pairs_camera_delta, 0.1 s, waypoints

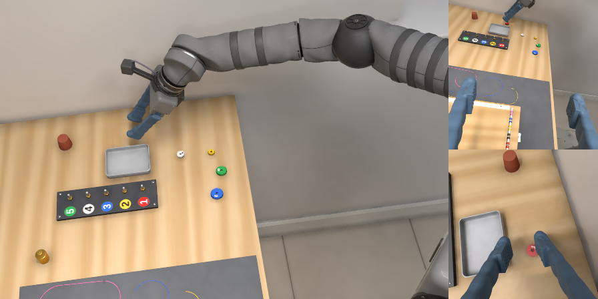R -201 -56 1425, -52 51 69, -6 -83 56, 32. L -62 275 943, -3 -38 93, 99 -13 -3, 124. Camera 1193, -4 -56 -83

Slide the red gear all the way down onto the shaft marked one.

R: position x=-4 y=-2 z=+14 rotation rx=+0.0 ry=-0.3 rz=-0.6 | L: position x=+0 y=+0 z=+0
